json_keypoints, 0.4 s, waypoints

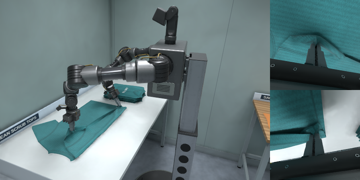R 445 -238 842, -52 6 -85, -12 -99 0, 3. L 593 230 868, 8 -1 -100, -12 -99 0, 3. Base. Camera -63 1166 1598, 24 -89 -39, -96 -27 3
{"right": {"points": [507.3, -244.8, 944.1, 446.5, -226.2, 841.7, 443.7, -249.0, 841.8]}, "left": {"points": [584.0, 230.7, 987.6, 591.9, 218.0, 868.0, 594.7, 241.3, 868.0]}, "base": [0.0, 0.0, 0.000]}

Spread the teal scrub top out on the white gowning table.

{"right": {"points": [483.5, -226.9, 944.8, 422.1, -210.8, 842.4, 420.1, -232.5, 842.5]}, "left": {"points": [543.5, 250.8, 988.2, 551.4, 238.3, 868.6, 553.2, 261.8, 868.6]}, "base": [29.4, -0.5, -0.033]}
